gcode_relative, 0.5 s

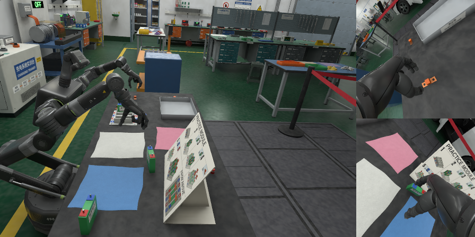R 556 -408 1003, -17 -3 -98, 97 18 -18, 90, tips 15 -5 125, 23 98 126, 6 102 126, -10 40 66, -21 39 60. L 477 450 901, 0 -1 -100, -99 -12 0, 49, tips 15 -15 124, 24 -79 125, 6 -79 125, -10 -41 66, -21 -39 59. Base. Camera 674 -1367 1513, 9 90 -44, 100 -6 8

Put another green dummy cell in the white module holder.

T1 G91 G1 X57.4 Y-29.5 Z-33.6 A0.5 B0.1 C-0.1 S66.3
T1 M100 (thumb) 0.1 14.5 0.0
T1 M100 (index) -0.3 -14.3 0.5
T1 M100 (middle) -0.1 -13.3 -0.2
T2 G91 G1 X0.0 Y0.0 Z0.0 A0.0 B0.0 C0.0 S49.5
